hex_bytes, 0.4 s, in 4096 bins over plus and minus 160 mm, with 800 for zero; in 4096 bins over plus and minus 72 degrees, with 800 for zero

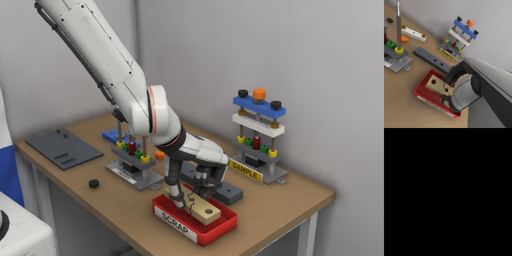R -9 585 893, -4 100 4, 74 0 68, 37, tips 22 38 176, 34 96 178, 8 96 177, -14 61 80, -31 59 72. Base. Camera 651, 0 42 91, 100 1 0

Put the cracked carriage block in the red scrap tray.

7DF8118E680388B7FBD5B8008008007FC7F27FF800800800800800800800800800800800800
